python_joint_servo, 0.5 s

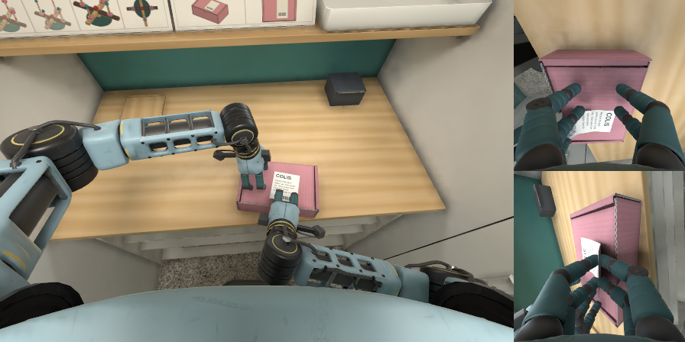R joints 10 27 -76 126 -35 -99 -97, 352 -74 94, 76 -16 -63, -62 13 -77, 0, tips 19 -6 131, 19 5 131, -19 5 130, -19 -6 130. L joints 68 23 -90 96 -110 73 67, 429 -3 90, 2 -18 -98, 99 -10 4, 47, tips 19 30 131, 19 -33 132, -19 -30 131, -19 30 131. Torso joints 824. Base. Head 0 60. Camera 120 1 647, 50 0 -86, 0 -100 0
right.servo_j([0.181, 0.472, -1.322, 2.194, -0.606, -1.726, -1.699])
right.gripper.move(0.000)
right.move_thumb(0.019, -0.006, 0.131)
right.move_index(0.019, 0.005, 0.131)
right.move_middle(-0.019, 0.005, 0.130)
right.move_ring(-0.019, -0.006, 0.130)
left.servo_j([1.182, 0.404, -1.571, 1.672, -1.916, 1.277, 1.175])
left.gripper.move(0.047)
left.move_thumb(0.019, 0.030, 0.131)
left.move_index(0.019, -0.033, 0.132)
left.move_middle(-0.019, -0.030, 0.131)
left.move_ring(-0.019, 0.030, 0.131)
torso.move(0.824)
base.move(0.000, 0.000, 0.000)
head.move(-0.001, 1.040)

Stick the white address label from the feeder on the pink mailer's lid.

right.servo_j([0.182, 0.473, -1.325, 2.189, -0.612, -1.721, -1.694])
right.move_thumb(0.019, 0.010, 0.122)
right.move_index(0.019, -0.020, 0.115)
right.move_middle(-0.019, -0.018, 0.116)
right.move_ring(-0.019, 0.016, 0.118)
left.servo_j([1.205, 0.246, -1.620, 1.481, -1.944, 1.358, 1.182])
left.gripper.move(0.044)
left.move_index(0.019, -0.031, 0.131)
